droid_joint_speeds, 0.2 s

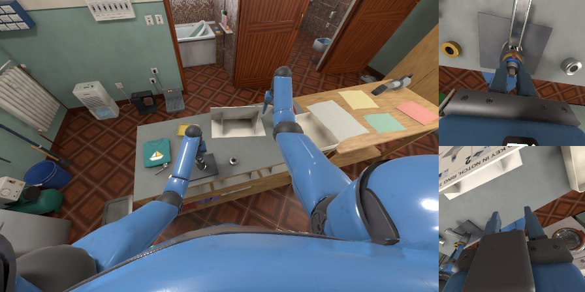R joints 17 57 47 0 -104 1, 692 -406 299, 0 0 -100, -31 -95 0, 49. L joints -21 24 79 0 -103 -153, 545 36 146, 0 0 -100, 9 -100 0, 22. Torso joints 805. Base. Camera 101 -11 899, 55 -9 -83, -16 -99 0

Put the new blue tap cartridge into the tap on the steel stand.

[-0.01, 0.04, -0.09, 0.00, 0.04, 0.01, 0.48, 0.01, 0.01, -0.10, 0.00, 0.09, -0.01, 1.00, -0.001, 0.000, 0.000, 0.00]
